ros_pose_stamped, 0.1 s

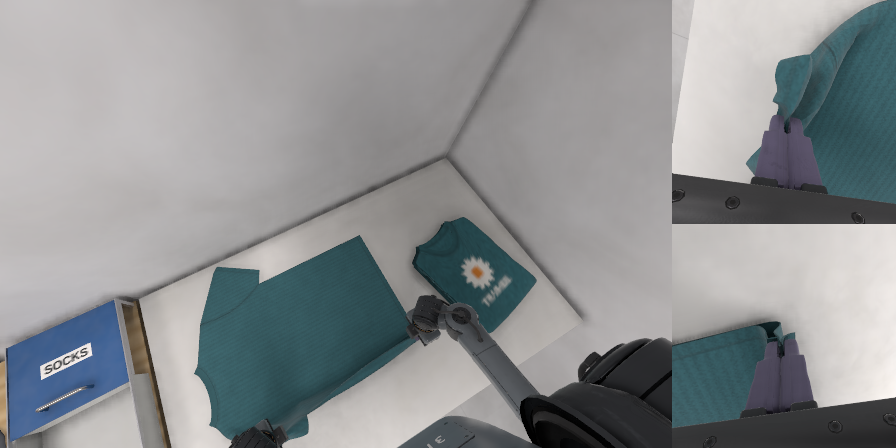R 139 -280 63, -23 0 -97, -97 0 23, 4. L 101 201 151, -14 5 -99, 98 17 -13, 4. Base. Head -27 65. Camera 213 -27 1009, 37 -19 -91, -46 -89 0
right_pose: {position: {x: 0.1387, y: -0.2797, z: 0.0626}, orientation: {x: 0.702, y: -0.703, z: -0.080, w: 0.081}}
right_gripper: {position: 0.0043}
left_pose: {position: {x: 0.1011, y: 0.2013, z: 0.1512}, orientation: {x: -0.642, y: -0.763, z: 0.025, w: 0.068}}
left_gripper: {position: 0.0039}
base: {forward: 0.0000, left: 0.0000, turn_left: 0.000}
head: {pan: -0.479, tilt: 1.142}

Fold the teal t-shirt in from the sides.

right_pose: {position: {x: 0.1388, y: -0.2806, z: 0.0629}, orientation: {x: 0.702, y: -0.703, z: -0.080, w: 0.080}}
right_gripper: {position: 0.0000}
left_pose: {position: {x: 0.1005, y: 0.2002, z: 0.1500}, orientation: {x: -0.641, y: -0.764, z: 0.026, w: 0.066}}
left_gripper: {position: 0.0000}
base: {forward: -0.0001, left: 0.0000, turn_left: 0.000}
